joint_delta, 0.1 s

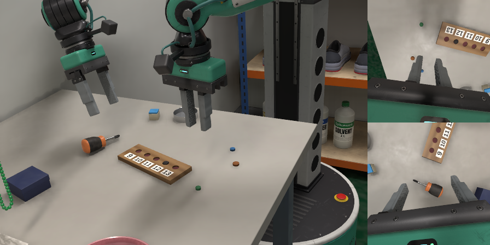R joints 59 21 -71 72 -106 72 -73, 675 -53 105, 2 34 -94, 90 41 17, 85. L joints 72 33 -93 80 77 -75 50, 651 189 110, 0 0 -100, 0 -100 0, 24. Torso joints 765. Camera 1194 647 463, -66 -60 -45, -63 77 -10

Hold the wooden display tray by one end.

R479485512479502474567500 L487452492449490518503500
